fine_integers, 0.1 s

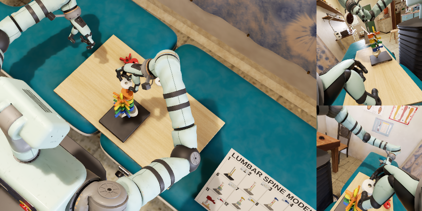R 414 3 1019, -43 3 -90, 8 100 0, 21, tips 15 15 91, 14 61 92, 5 37 57. L 473 274 896, -42 -11 -90, -24 97 0, 30, tips 13 -10 91, 13 -69 91, 5 -36 63. Camera -39 -423 2339, 33 21 -92, 62 -78 4
41359,277,101872,-1124,-26899,-216,2079,1473,1541,9090,1367,6099,9187,530,3660,5749,47316,27417,89595,3245,-26801,799,3020,1336,-983,9092,1313,-6901,9115,542,-3625,6267

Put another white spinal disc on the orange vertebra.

41392,327,101526,-1119,-26906,-216,1821,1474,1708,9044,1375,5824,9123,528,3661,5737,47311,27400,89599,3251,-26804,776,3078,1342,-990,9092,1314,-6916,9118,544,-3626,6278
